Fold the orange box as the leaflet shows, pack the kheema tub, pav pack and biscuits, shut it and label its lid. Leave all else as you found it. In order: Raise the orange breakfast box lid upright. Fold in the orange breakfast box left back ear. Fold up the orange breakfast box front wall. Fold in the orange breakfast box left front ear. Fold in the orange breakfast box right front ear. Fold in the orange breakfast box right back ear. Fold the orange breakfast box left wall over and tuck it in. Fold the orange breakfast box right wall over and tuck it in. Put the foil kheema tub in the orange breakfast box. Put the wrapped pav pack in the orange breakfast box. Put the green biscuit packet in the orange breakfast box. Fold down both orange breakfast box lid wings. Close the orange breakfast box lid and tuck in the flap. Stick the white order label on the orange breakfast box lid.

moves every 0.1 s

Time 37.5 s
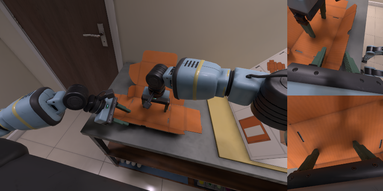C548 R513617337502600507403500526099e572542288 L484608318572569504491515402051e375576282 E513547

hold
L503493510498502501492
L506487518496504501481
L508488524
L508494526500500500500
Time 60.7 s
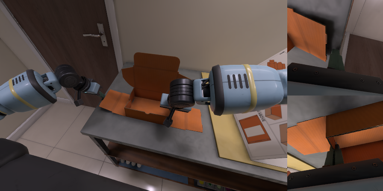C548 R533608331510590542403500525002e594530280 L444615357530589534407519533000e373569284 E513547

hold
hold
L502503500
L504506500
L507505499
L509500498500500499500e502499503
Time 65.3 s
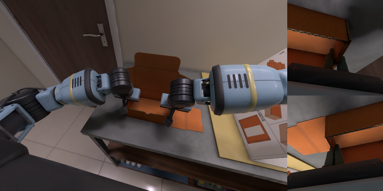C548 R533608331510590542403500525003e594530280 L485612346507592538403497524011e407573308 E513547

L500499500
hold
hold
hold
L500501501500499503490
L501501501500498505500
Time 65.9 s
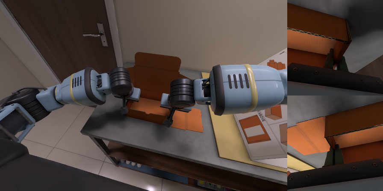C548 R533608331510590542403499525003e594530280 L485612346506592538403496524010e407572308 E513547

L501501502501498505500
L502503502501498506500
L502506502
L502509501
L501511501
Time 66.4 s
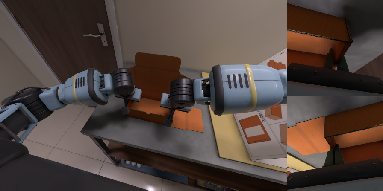C548 R533608331511590542403500525003e594530280 L485612346503592539403493523012e409573308 E513547

L501512501
L501513501
L502512501500498503500
L502508500499499501500
L502503500499500498500
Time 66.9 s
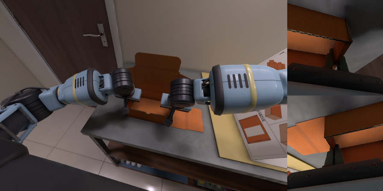C548 R533608331510590542403500525003e594530280 L485612346505592538403495524011e409573308 E513547

L502502500
L501502501500499502497
hold
L501502501500498502497
hold
L501502501500499502500
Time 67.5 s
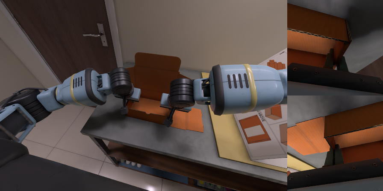C548 R533608331510590542403500525003e594530280 L485612346506592538403497524010e407573308 E513547

hold
hold
L501500501502499501508
L502499502504499501500
L502499503508499499500
L503499504512499497500
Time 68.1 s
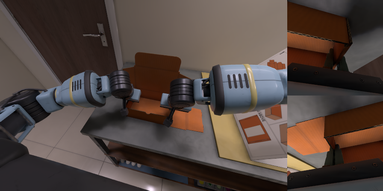C548 R533608331510590542403500525003e594530280 L485612347508589545403496524011e407573307 E513547

L502500504514499497500
L502502504513500497500
L502506502508499498500e496503497
L501511501
L501515500501499501500
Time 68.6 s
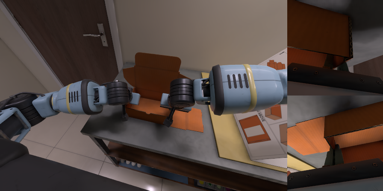C548 R533608331510590542403500525003e594530280 L486613348511581558403497523012e404575305 E513547

L501517500
L501517500
L501518500
L501518501
L501516501502499501504
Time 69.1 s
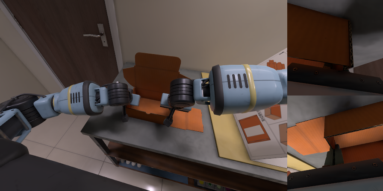C548 R533608332510590542403500525003e594530281 L486615348511582556403497523012e404576305 E513547

L501509501
L501503501
L501501501
L502501501503499501504
hold
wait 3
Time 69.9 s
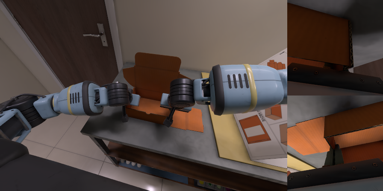C548 R533608331510590542403500525003e594530280 L486615348511582557403497523011e404576304 E513547

L501501501502499502490
L500500501
L499500501503498503500
L499500502
L498500502503497504500
hold
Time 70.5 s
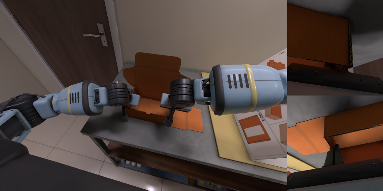C548 R533608331510590542403499525003e594530280 L485614348511582557403497523010e404576305 E513547

L498501503503497504500
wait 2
L499500503503498503507
L499499503503498502500
L500497504506498501500
L500496505509498500500
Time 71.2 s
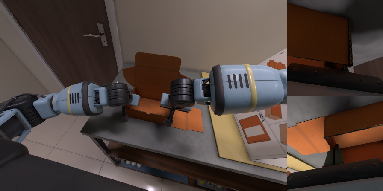C548 R533608331510590542403499525003e594530280 L485613348511580558403496523012e403576305 E513547

L500501504508498500500
L499507503
L499511503
L499516502
L499520502e504505499
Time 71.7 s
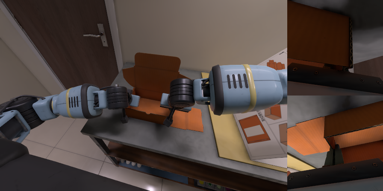C548 R533608332510590542403500525003e594530281 L485613349512577563403497523011e403577304 E513547

L499523502e503507498
L499523502
hold
hold
hold
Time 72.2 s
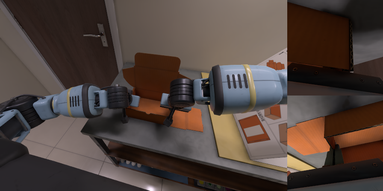C548 R533608332510590542403500525003e594531281 L485614349512578561403497523012e403577305 E513547

hold
hold
hold
hold
R500501502500500500500
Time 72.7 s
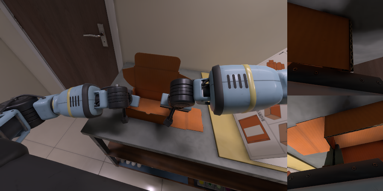C548 R533608332510590542403500525003e594530281 L485614349511578561403496523012e403577305 E513547

hold
hold
hold
R500501502
hold
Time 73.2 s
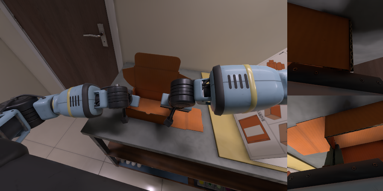C548 R533608332510590542403499525003e595530281 L485614349511579561403496523012e403577305 E513547

hold
hold
R500501502500500500520 L500518503504498501492
L500512502503499500500
R501499501 L500505502502500499504
R501488495499500499500 L500503502
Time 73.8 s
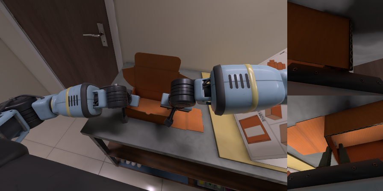C548 R533607331510590542403500525023e595530280 L486614348513579560403499523011e402576304 E513547

R501475489499500499497 L500503502503500501504
R508471488501500500500
R520476489503500499488e521483484
R540487493506501498500e533487476
R557496496509500498490e543498468
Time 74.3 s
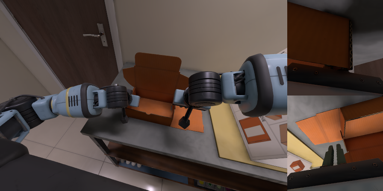C548 R546596326512587548403500525004e604522272 L486614348514579560403499524010e402576304 E513547

R564501495510500497500e549504461
R562503495510500497500e545508459
R551516494507500498500e535515466
R539529494503500499500e523520477
R524536496e513523490
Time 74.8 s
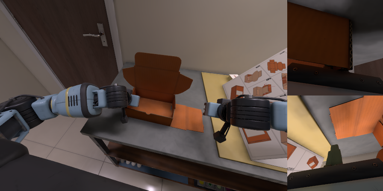C548 R574604323515580558403500525000e625528253 L486614348514579560403499524010e402576304 E513547

R511535498e503520500
R503522499
R500509500
hold
R500500500
R500501500
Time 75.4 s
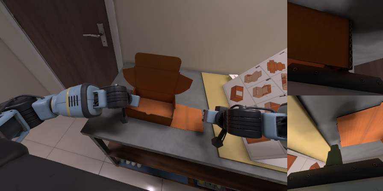C548 R575611322515580558403500525000e626534254 L486614348514579560403499524010e402577304 E513547

R499507501
R497512501
R497512501500501500500
R497509501
R495506502
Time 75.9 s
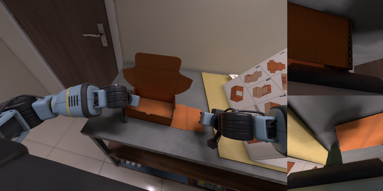C548 R573616323516580558403500526000e625537256 L486614348514579560403499524010e402577304 E513547

R493502502
R494499502
R496497502
R497493501
R497489500
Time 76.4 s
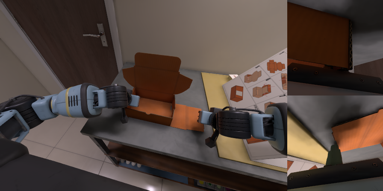C548 R572614323516580558403501526000e624537257 L486614348513579560403499524010e402577304 E513547

R495483501e499488499
R493476502e499483499
R490471503e497482500 Le501502500
R486469503e496482501
R482469505e492482505
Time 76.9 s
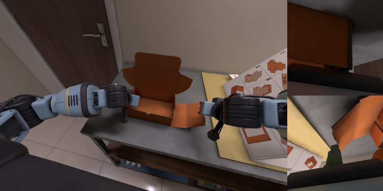C548 R568600324516580558403500526000e623528257 L486614348513579560403499524010e402576304 E513547

R480471505e488482508
R477472507e486482510
R479477506e486486510
R498486501501499501500e501493496
R519498495501498502500e518502480
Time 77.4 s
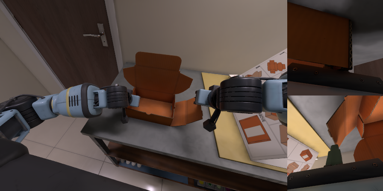C548 R562589326515580559403500525000e618521260 L486614348513579560403499523010e403576304 E513547

R529516493501497504500
R528530493501496505500
R523537495502495506500
R517538496502495507500e519526479
R511538497502495507500e512523484
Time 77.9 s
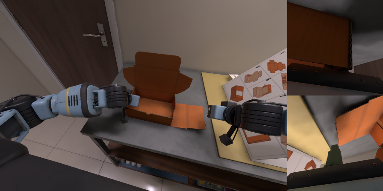C548 R574606323501579562402488517000e631533247 L486614348513579560403499523010e402576304 E513547

R506535499502495506500e508521490
R503523500501497504500
hold
R500498501
hold
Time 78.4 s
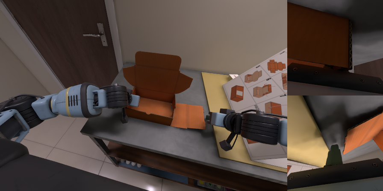C548 R575613322495578563402483513000e633538244 L486614348513579560403499524010e402576304 E513547

hold
hold
R499503502
R497505504500499500500
R494504504
R491499504
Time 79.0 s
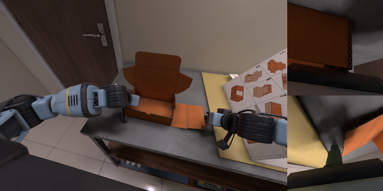C548 R573615324495578563402483512000e632539245 L486614348513579560403499524010e402576304 E513547

R490487503500499501500
R490475503501498503521
R490469504501496506500e502483494
R488468506502494507540
R485472507502494507500
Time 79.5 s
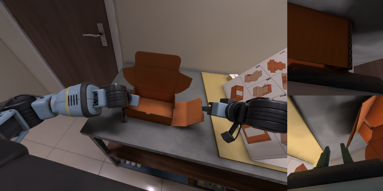C548 R568600326484575564403475505038e632533244 L486614348513579560403499523010e402576304 E513547

R484478508502494507531
R483484509502494507500
R481489510501494508529
R479496511499492511500e496499508
R476502511498490515521e494498511 Le500498498
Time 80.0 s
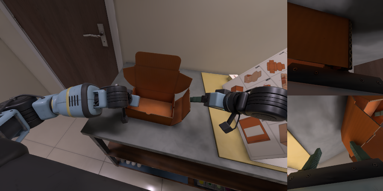C548 R557595331463570561409459493089e631532246 L486615348513579560403499523010e402577304 E513547

R471507511496491515500e489498517
R468510510494493513493e485501523
R464509510494496509500e481502528
R463510508493499503481e477499530
R466510505490504494500e470492533
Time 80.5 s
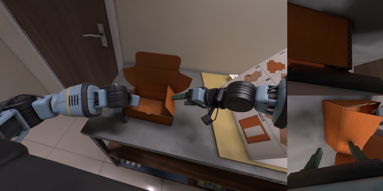C548 R539599335447570549418444492070e622531259 L486614348513579560403498523010e402576304 E513547

R472510503489509485488e461483535
R480508501490510479500
R489509499491511476495
R495508499492511476500
R498509498492511476490
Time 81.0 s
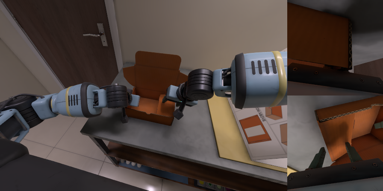C548 R531603335488590541403480516052e600521275 L486614348513579560403498523010e402576304 E513547

R502512497493511475500e447487521
R505515496494510476484e449493518
R507513497495508482500
R507512497496505489490
R506510497498502494490
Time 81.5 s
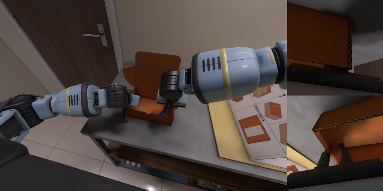C548 R534608334524591532406514530028e579518283 L486614348513579560403498523010e402576304 E513547

R503508498499501498490
R503508497499501499490
R504508497499501499490
R504509497500500501490
R504510497500498503500
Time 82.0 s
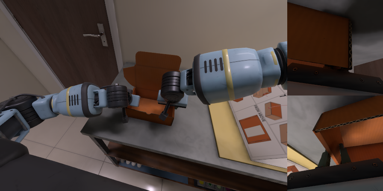C548 R534608334522592534405512530025e580518282 L486614348513579560403498523010e403576304 E513547

R504511497500498504490
R504512497500498504490
R505512497501499501490
R505512498502500498490
R507512500507501495490
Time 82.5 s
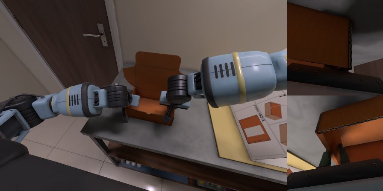C548 R534608334515590541404504526022e585518281 L486614348513579560403499523010e403576304 E513547

R508513502513502493490
R508513504516502492500e494512506
R509514505516502492500e492518508
R508518505510503494500e494520508
R508522503e497521507
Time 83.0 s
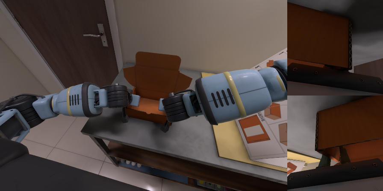C548 R534609336519576562404502526024e584522283 L486615349513579560403499523010e403576305 E513547

R508526503e497524507
R508529502e498524507
R509529501497503496490
R509527500497504496490
R509525500498504496490
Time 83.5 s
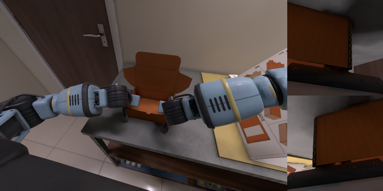C548 R534613336518576563404501526025e586527284 L486614349513579560403499523010e403576305 E513547

R509523500
R509515500498503496500
R509508500498502497500
R508506500
hold
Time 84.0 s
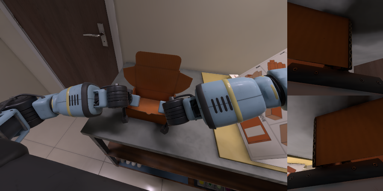C548 R534613335518576563404501527025e586527283 L486614348513579560403499523010e403576304 E513547

R508506500
hold
hold
R505503500498501497510
R503500500497501498507
R501500499491502499500
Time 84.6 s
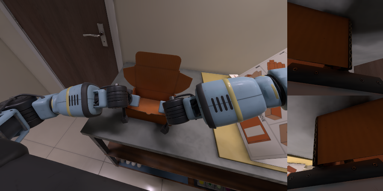C548 R534612335518577561404502527032e586527283 L486614348513579560403499523010e402576304 E513547

R500501497485502499500e495493500
R499501495481502500500
R499500495482502501489
R501500497489502501500
R502501498495501499490
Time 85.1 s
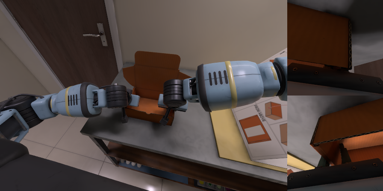C548 R534612333519590538404508529026e585525283 L486614348514579560403499524010e402576304 E513547

R503501498498501498490
R503501499498501498490
R503501499498501498490
R503500499498501498490
R502501499498501498491
